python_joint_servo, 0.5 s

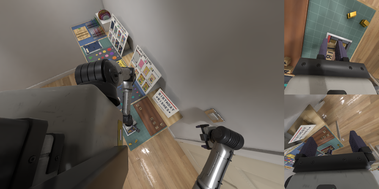R joints 48 6 -56 84 43 -107 58, 518 8 1169, 0 0 -100, 0 -100 0, 94. L joints 12 39 -103 108 -19 -51 -124, 94 105 894, 24 -35 -91, -82 -57 0, 25. Torso joints 732. Base. Head 85 68. Camera 165 57 1776, 3 37 -93, 100 -9 0
right.servo_j([0.833, 0.110, -0.978, 1.474, 0.752, -1.860, 1.007])
right.gripper.move(0.094)
left.servo_j([0.203, 0.689, -1.805, 1.880, -0.333, -0.883, -2.171])
left.gripper.move(0.025)
torso.move(0.732)
base.move(0.000, 0.000, 0.000)
head.move(1.484, 1.186)

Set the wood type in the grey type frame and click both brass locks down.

left.servo_j([0.138, 0.711, -1.882, 1.853, -0.453, -0.835, -2.204])
left.gripper.move(0.019)
